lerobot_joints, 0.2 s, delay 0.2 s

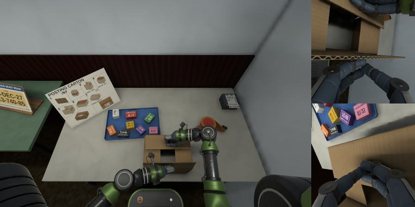R joints 5 -13 105 -107 88 -84, 398 -66 218, 4 54 -84, -15 -83 -54, 0, tips 0 -4 144, 12 4 146, -12 3 145. L joints -43 -37 122 81 -34 83, 250 -69 259, 28 -62 -74, 2 -76 64, 0, tips 0 6 144, 12 -3 146, -12 -4 146. Torso joints 784. Base. Head 0 55. Camera 103 0 1019, 57 0 -82, 0 -100 0
{"right_j1.pos": 4.9, "right_j2.pos": -12.6, "right_j3.pos": 104.7, "right_j4.pos": -107.0, "right_j5.pos": 87.9, "right_j6.pos": -84.4, "right_grip.pos": 0, "right_thumb_x.pos": 0.0, "right_thumb_y.pos": -4.3, "right_thumb_z.pos": 144.5, "right_index_x.pos": 11.5, "right_index_y.pos": 4.0, "right_index_z.pos": 146.2, "right_middle_x.pos": -11.5, "right_middle_y.pos": 2.8, "right_middle_z.pos": 144.7, "left_j1.pos": -42.8, "left_j2.pos": -36.6, "left_j3.pos": 122.0, "left_j4.pos": 81.3, "left_j5.pos": -34.1, "left_j6.pos": 82.8, "left_grip.pos": 0, "left_thumb_x.pos": 0.0, "left_thumb_y.pos": 5.6, "left_thumb_z.pos": 144.2, "left_index_x.pos": 11.5, "left_index_y.pos": -3.0, "left_index_z.pos": 146.4, "left_middle_x.pos": -11.5, "left_middle_y.pos": -4.3, "left_middle_z.pos": 145.9, "t1.pos": 784.3, "forward.pos": 0.0, "left.pos": 0.0, "turn_left.pos": 0.0, "pan.pos": 0.1, "tilt.pos": 55.0}

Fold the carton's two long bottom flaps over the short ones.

{"right_j1.pos": 4.7, "right_j2.pos": -13.0, "right_j3.pos": 104.0, "right_j4.pos": -107.2, "right_j5.pos": 87.5, "right_j6.pos": -85.3, "right_grip.pos": 0, "right_thumb_x.pos": 0.0, "right_thumb_y.pos": -3.5, "right_thumb_z.pos": 144.4, "right_index_x.pos": 11.5, "right_index_y.pos": 3.0, "right_index_z.pos": 145.8, "right_middle_x.pos": -11.5, "right_middle_y.pos": 4.8, "right_middle_z.pos": 146.0, "left_j1.pos": -43.5, "left_j2.pos": -37.1, "left_j3.pos": 124.3, "left_j4.pos": 78.7, "left_j5.pos": -33.6, "left_j6.pos": 86.0, "left_grip.pos": 0, "left_thumb_x.pos": 0.0, "left_thumb_y.pos": 5.0, "left_thumb_z.pos": 144.7, "left_index_x.pos": 11.5, "left_index_y.pos": -1.9, "left_index_z.pos": 145.6, "left_middle_x.pos": -11.5, "left_middle_y.pos": -3.9, "left_middle_z.pos": 145.3, "t1.pos": 784.1, "forward.pos": -0.2, "left.pos": 0.1, "turn_left.pos": 0.0, "pan.pos": 0.1, "tilt.pos": 55.0}
